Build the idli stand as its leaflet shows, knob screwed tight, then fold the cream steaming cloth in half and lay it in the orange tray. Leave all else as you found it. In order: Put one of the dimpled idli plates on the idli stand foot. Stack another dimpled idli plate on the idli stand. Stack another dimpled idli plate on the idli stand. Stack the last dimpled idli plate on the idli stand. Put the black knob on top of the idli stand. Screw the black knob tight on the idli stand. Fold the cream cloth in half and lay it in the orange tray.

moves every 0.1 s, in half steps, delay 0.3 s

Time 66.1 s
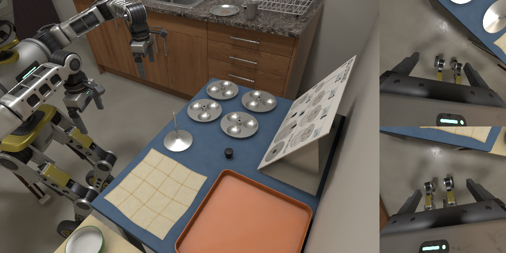C544 R409638405500600500482500402110e373595343 L448634472500600500482500402110e407591530

hold
B504500501
B514500503
B528500506
B541500509
B551501511
B558501513
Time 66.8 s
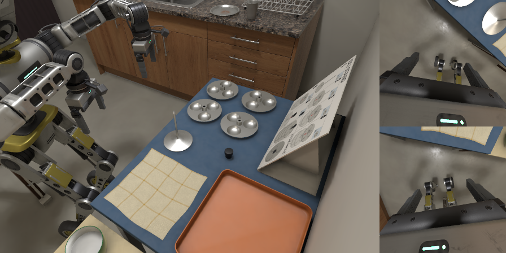C544 R417638405500600500483500401110e380595343 L455633472500600500483500401110e412591530

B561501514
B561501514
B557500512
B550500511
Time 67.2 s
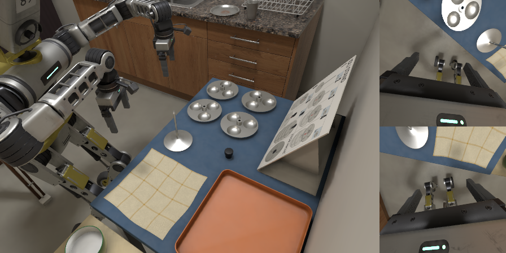C544 R444638405500600500487500401110e407595341 L480634474500600500487500401110e433591530

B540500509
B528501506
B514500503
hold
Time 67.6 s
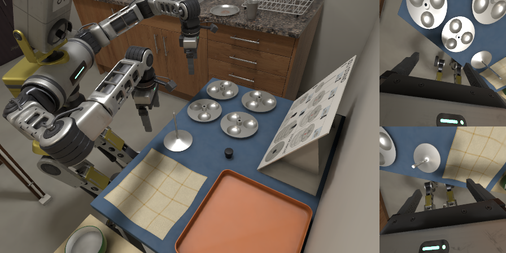C544 R464639405500600500490500401110e433595341 L498634475500600500490500400110e452591530

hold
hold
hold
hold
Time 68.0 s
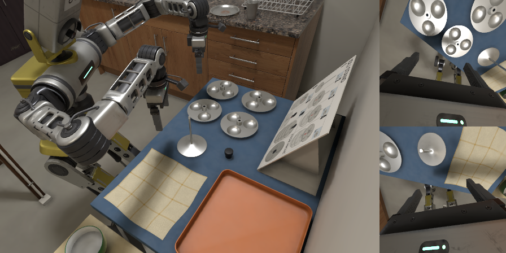C544 R467638405500600500490500400110e437595341 L501633475500600500491500400110e455591530

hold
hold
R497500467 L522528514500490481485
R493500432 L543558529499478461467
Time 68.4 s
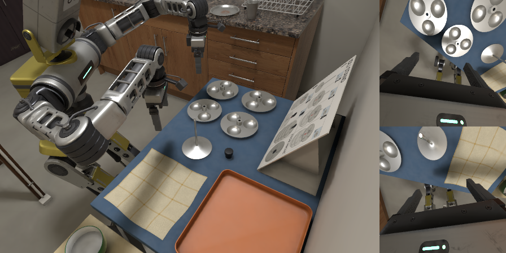C544 R467638405500600500490500400110e437595341 L501634475500600500491500400110e455591530

R491500409 L554574539500472451500
R489500401 L558576544503470447482
R490500396 L560578547506470445500
R489500401 L558574546508472446489
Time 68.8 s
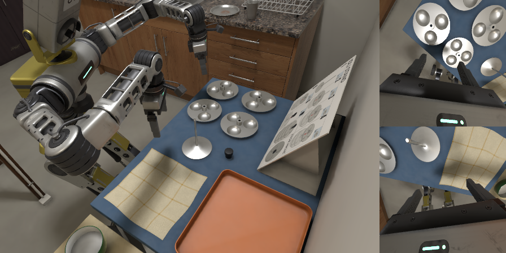C544 R466638390500600500490500400110e430597332 L510646482528596503507501400062e452596537

R491500416e443510464 L547562537508476453500
R496502436 L536546530507480462500
R498500466 L520524517
L507508507502496494500
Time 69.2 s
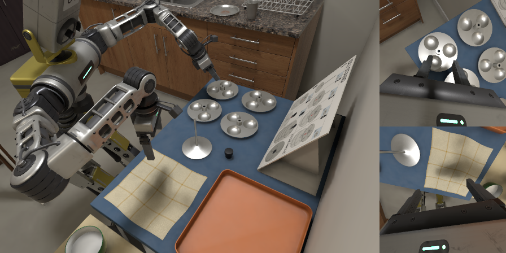C544 R464638372500600501490501400110e416601322 L520659490556581515525500403048e451603542

R500500500 L502500501501500498500
R500500500
L502502501500500500497
L508518505
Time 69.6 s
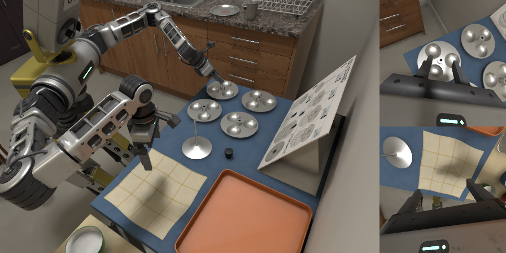C544 R464639368500600500490500400110e413602320 L523663492563575519530500404048e451606541

L515538507502500501496
L517548506
L516544505501500498495
L514538504
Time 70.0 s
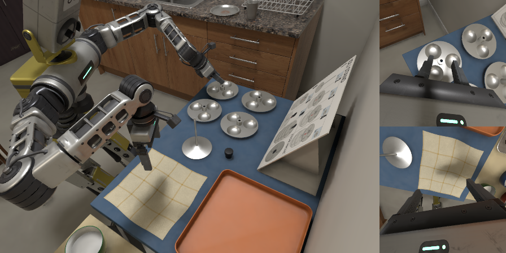C544 R464638368500600500490500400110e413602320 L525668493562576520530500405041e452607541

L510532504500500500500
L506518502
hold
hold
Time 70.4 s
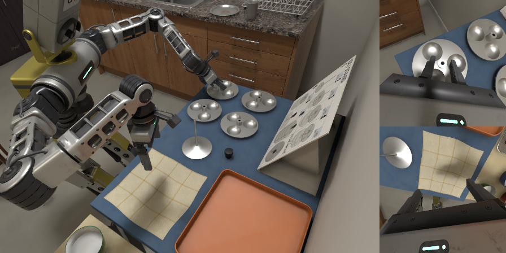C544 R464638368500600500490500400110e413602320 L527675494563575520530501405036e453611539

L500500500500500500464
L500500500
hold
hold
hold
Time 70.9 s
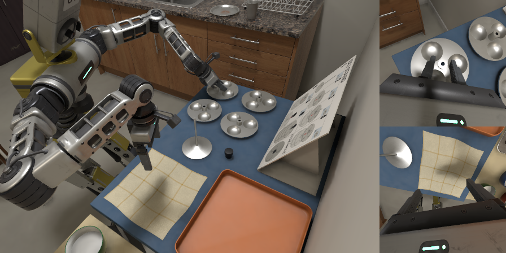C544 R464638368500600500490500400110e413602320 L528676494563575520530501405020e453612539

hold
L495466492500504500500
L488432481500508500500
L476416459500518500500e491454506
L463424439500528500500
L456428427500534500500
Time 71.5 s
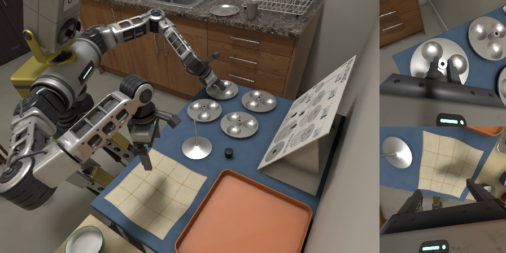C544 R464639368500600500490500400110e413602320 L527671493563575519528500404020e453609540

L455432424500536500500
L454434423500536500500
L452434422500536500500
L452432422500536500500
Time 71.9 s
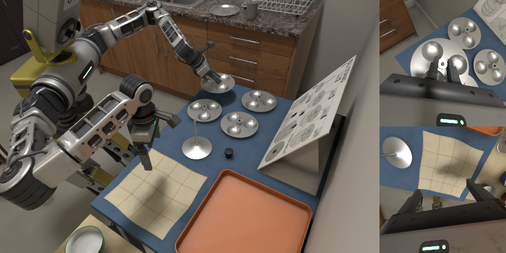C544 R464639368500600500490500400110e413602320 L519655480566575505507500400020e451601540

L452434422500538500500
L452438422500538500500
L450442421500536500500
L446456416500536500500e509470468
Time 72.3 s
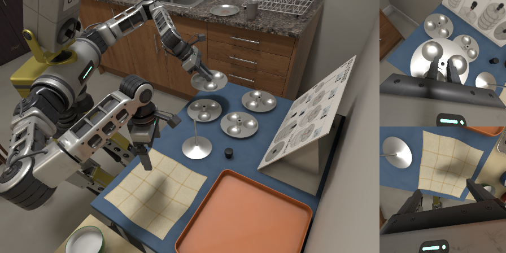C544 R464639368500600500490500400110e413602320 L509640463565575487480501402020e451594538

L444472413499536502500e512476463
L442492409500536500500e518486457
L440508408500536500500
L438520407500536500500
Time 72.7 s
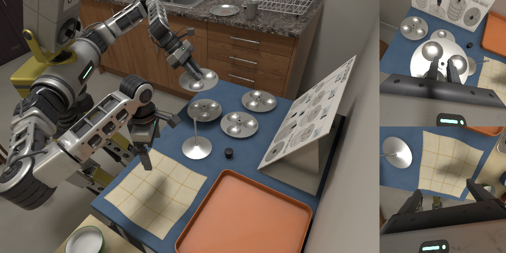C544 R464639368500600500490500400110e413602320 L496629443557576468451501413020e453588531

L441524410499534502500
L448522425499528502500
L460516444498520499500
L479508470498512499500
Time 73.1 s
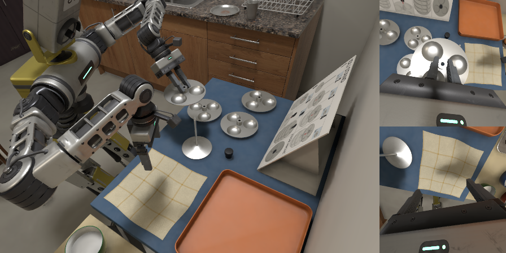C544 R464638368500600500490500400110e413602320 L483632423547576454430501429020e458588520

L494502491
hold
hold
hold
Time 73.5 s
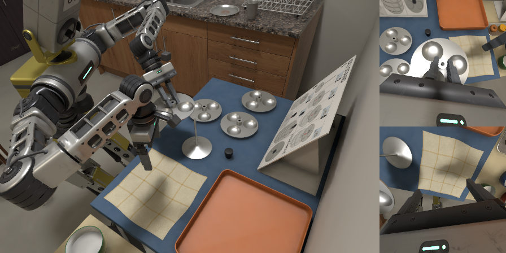C544 R464638368500600500490500400110e413602320 L477635415542575449423500437020e460590514

L525500487500498500500
L548500473
L559500466500498500500
L561498467
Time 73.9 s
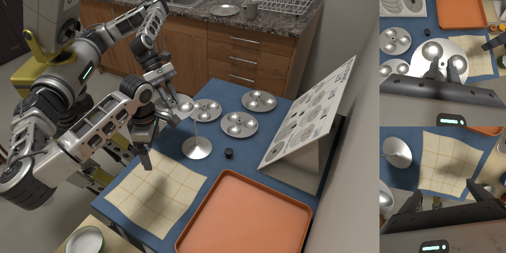C544 R464638368500600500490500400110e413602320 L479635414542575450423500436020e460590514

L554500470500496500500
L547500475
L528498485
hold
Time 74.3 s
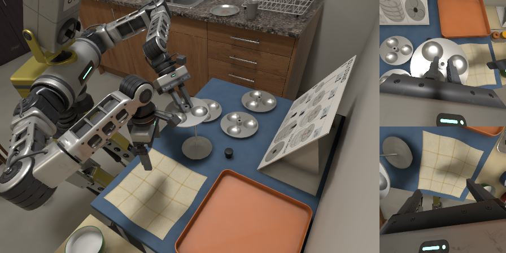C544 R464638368500600500490500400110e413602320 L492635407543576451424500435020e463592506

hold
hold
hold
hold
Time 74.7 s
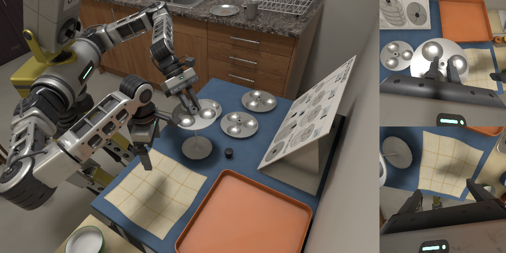C544 R464638368500600500490500400110e413602320 L496635405543576451425500434020e463593504

L500508500
L501516498
L501518498
L500514500
L500508500
hold
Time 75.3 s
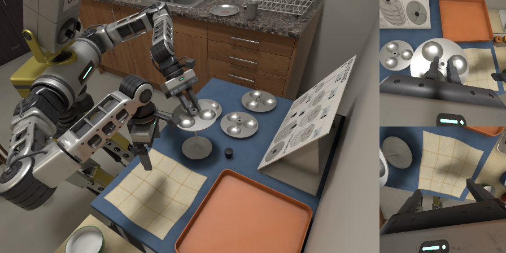C544 R464639368500600500490500400110e413602320 L496637405543576451425500434020e463594504

hold
hold
hold
L500532500e503508499
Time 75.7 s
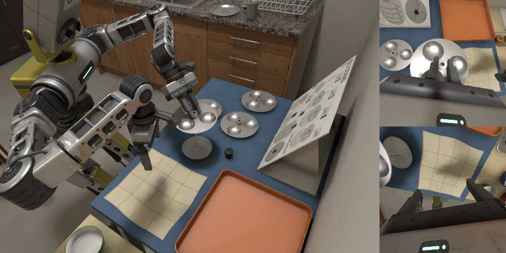C544 R464639368500600500490500400110e413602320 L496639405543576451425500434020e464595504

L500566500
L500586500
L500586500
L500588500
L500584500
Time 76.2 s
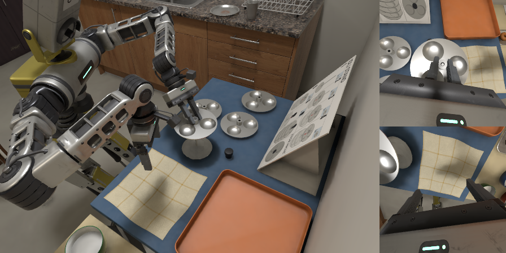C544 R464638368500600500490500400110e413601320 L496652405543576451425500434020e465599503

L500574500
L500556500
L500530500
L500510500500500500524
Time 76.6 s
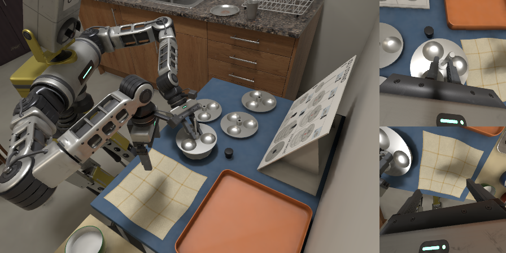C544 R464639368500600500490500400110e413601320 L496668405543576451425500434020e466609502

hold
hold
hold
hold
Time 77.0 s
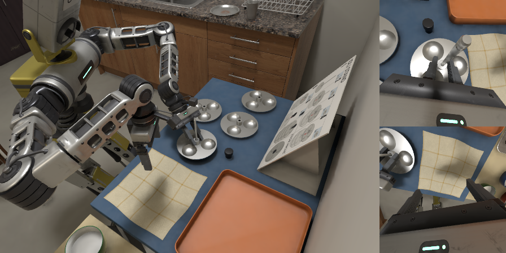C544 R464639368500600500490500400110e413601320 L496672405543576451425500434044e466612502

hold
L487480525500498500503
L477462554500492500504
L493458578500482500500
L519466586500472500500
L551476580500466500500
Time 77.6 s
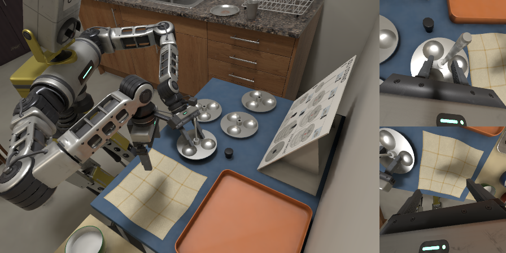C544 R464639368500600500490500400110e413601320 L493668411545575452426500432048e466609507

L573486568500464500500
L592494549500466500500
L603496532500470500500
L608498521500474500500
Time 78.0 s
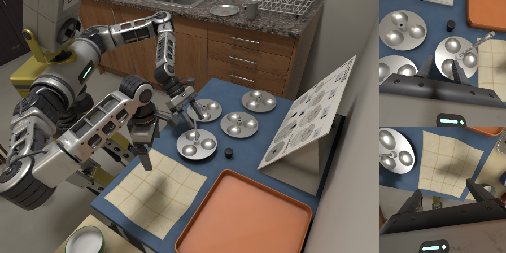C544 R464638368500600500490500400110e413601320 L500663426553575461441500419048e463606517

L604500519500474500500
L587500515500478500500
L566500511501484498500
L536500506501492498500
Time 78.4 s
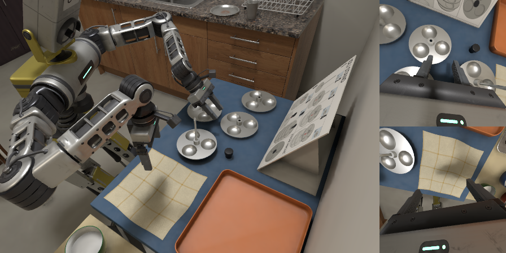C544 R464639368500600500490500400110e413601320 L523662433560575474460500408048e465608512

L512500503
hold
hold
L507520497500500500497
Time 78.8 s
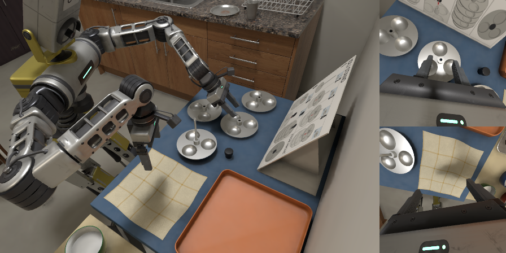C544 R464639368500600500490500400110e413601320 L534662435563575480470500405048e465609508

L516540494500500500493
L519550493
L516546494500500500495
L512542496
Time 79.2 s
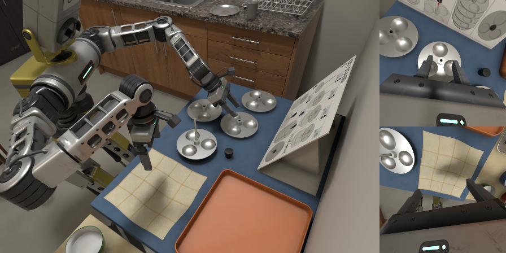C544 R464638368500600500490500400110e413601320 L536666434563575480470500405041e466611506

L509534496
L506518499
hold
L500500500
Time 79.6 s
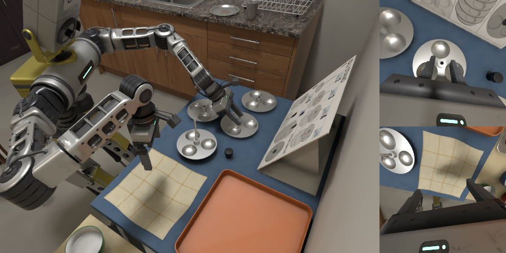C544 R464638368500600500490500400110e413601320 L539675433563576480470500405036e466616502

L500500500498500499464
hold
hold
hold
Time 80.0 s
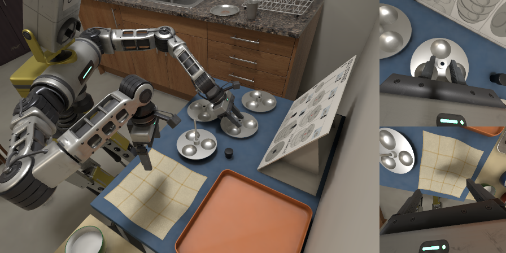C544 R464639368500600500490500400110e413601320 L539676433563575480470500405020e466617502

hold
hold
L496466500
L489430498
L475408498
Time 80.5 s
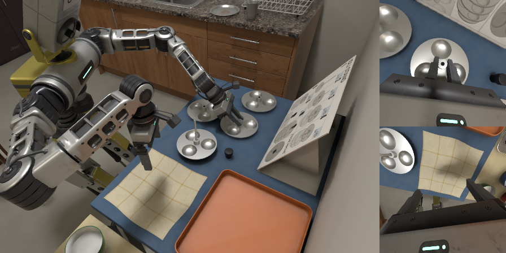C544 R464639368500600500490500400110e413601320 L539676433563575480470500405020e466617503

L462406497
L453406496
L449408494e489440517
L448408496502502501500
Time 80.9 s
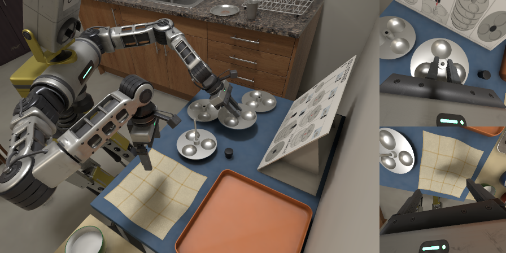C544 R464639368500600500490500400110e413601320 L533656433563575480470500405020e465607507

L448410493
L442418483
L435432468500502500500
L432460447
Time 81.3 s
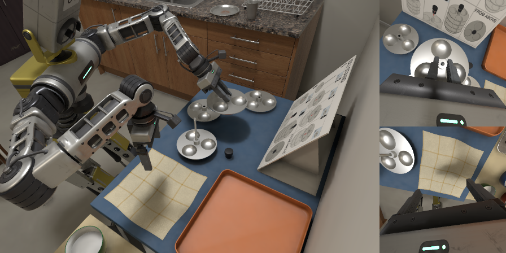C544 R464638368500600500490500400110e413602320 L522637431563575480469500405020e463595510

L431488430500504500500
L433512422500504500500
L439522424500504500500
L449524435
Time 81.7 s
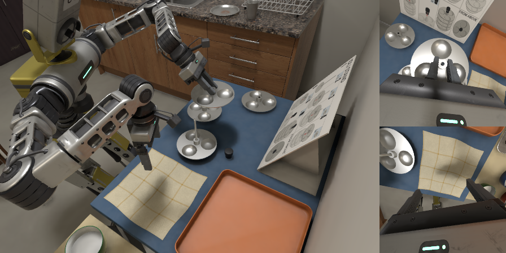C544 R464638368500600500490500400110e413602320 L508630421562575479467500406020e462588504

L461518449
L479510473499502502500
L494502491
hold
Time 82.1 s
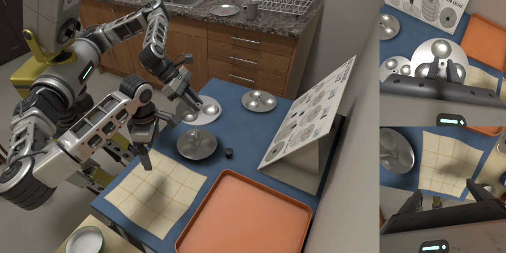C544 R464639368500600500490500400110e413602320 L497634406562575478465500406020e462588491

hold
hold
L500508500499498497500
L500516500499496497500
L500520500500496500500
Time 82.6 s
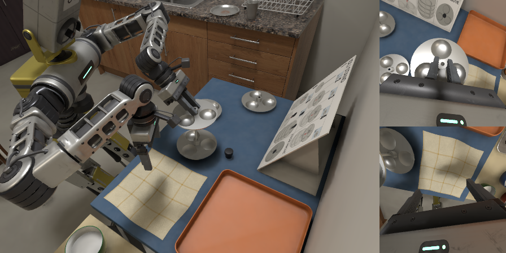C544 R464639368500600500490500400110e413602320 L496634406561576477465500406020e462589490

L500514500
L499510502
hold
hold
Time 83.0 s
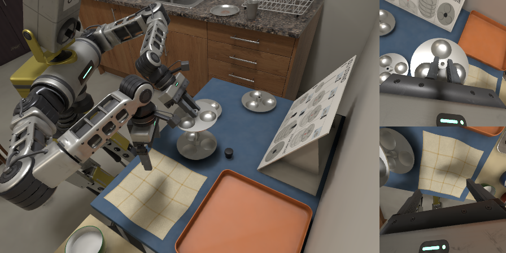C544 R464638368500600500490500400110e413602320 L497637406563575478467500406020e462590490

L503508499
L504506500
L505506503
L503506507
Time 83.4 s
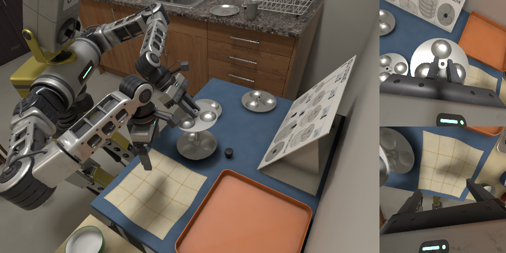C544 R464638368500600500490500400110e413602320 L497637406563575478467500406020e462590490

L497506505
L493506503
L492506497
L493506493
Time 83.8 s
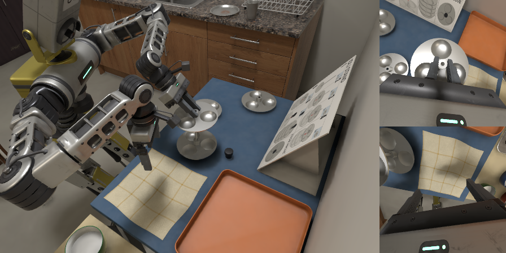C544 R464639368500600500490500400110e413602320 L497637406563575478467500406020e462590490

L500504493
L503500495
L507498497
L507498500
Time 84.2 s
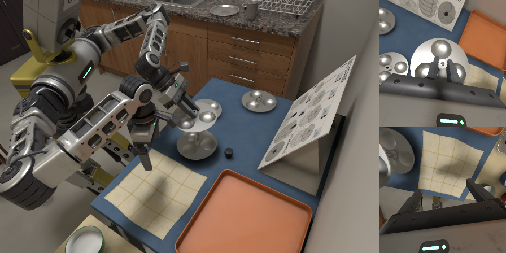C544 R464639368500600500490500400110e413602320 L496638406562575479467500405020e462590489

L505498503
L503500507
L501500503
L498502499
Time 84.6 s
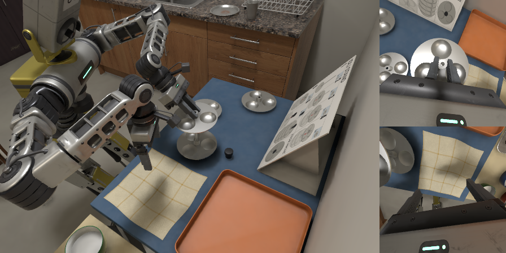C544 R464638368500600500490500400110e413602320 L497638406562576479467500406020e462590489

hold
hold
hold
L500534500
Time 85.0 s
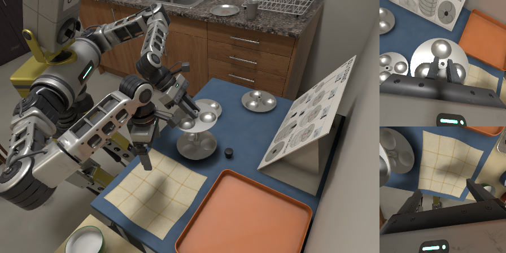C544 R464638368500600500490500400110e413602320 L496638406562575478467500406020e462590490

L501570498
L501590498
L500588500
L503578499
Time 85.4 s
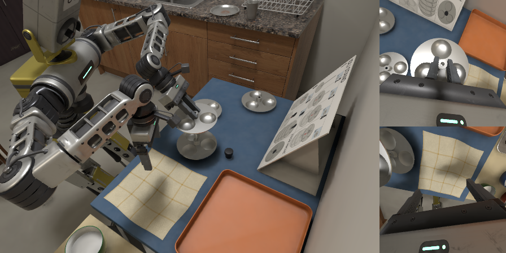C544 R464638368500600500490500400110e413602320 L496646406562575478467500406020e463594489

L503560499
L503534499
L503512499500500500524
hold
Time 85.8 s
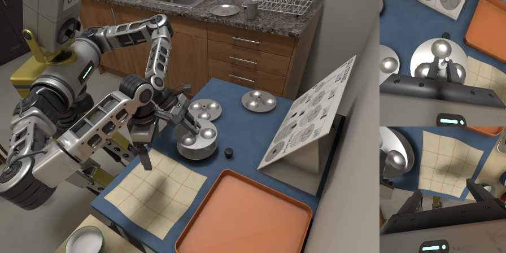C544 R464638368500600500490500400110e413602320 L496661406562575478467500406020e465602487

hold
hold
hold
hold
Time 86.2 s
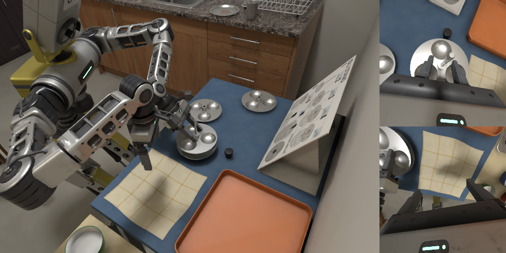C544 R464638368500600500490500400110e413602320 L497664406562575478467500406044e465603487

L473482516500500500503
L450468537500498500504
L448470564500494500500
L460484586500488500500
L475498603500486500500
L490508610502484501500
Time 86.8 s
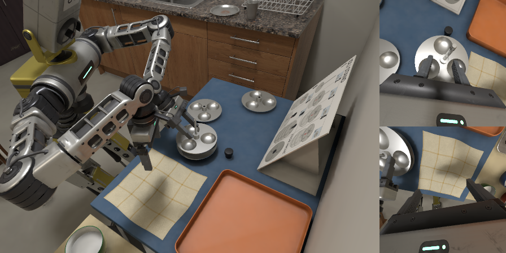C544 R464638368500600500490500400110e413602320 L489659413562575479469500405048e465599494

L507510609502482501500
L524510605502482501500
L544512599500482500500
L558512589500482500500
